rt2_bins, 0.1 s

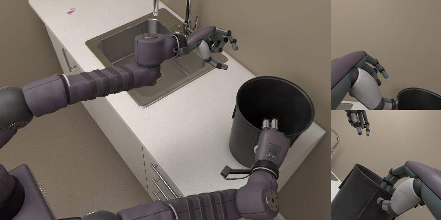R 810 -285 256, 63 38 -68, 59 34 73, 17, tips 16 30 139, 24 64 140, 7 60 140, -9 34 62, -22 33 56. L 841 -69 392, 57 -57 -59, -82 -34 -46, 30, tips 15 -9 140, 15 -75 140, 7 -35 80, -9 -33 70, -22 -32 63. Camera 299 -487 1000, 36 49 -80, 80 -59 0

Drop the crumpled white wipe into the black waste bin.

0 122 124 137 128 128 128 152 128 128 128 128 126 128 128 128 128 128 128 129 128 128 129 128 128 128 128 128 128 186 128 128 128 128 128 128 128 128 128 128 128 128 128 128 128
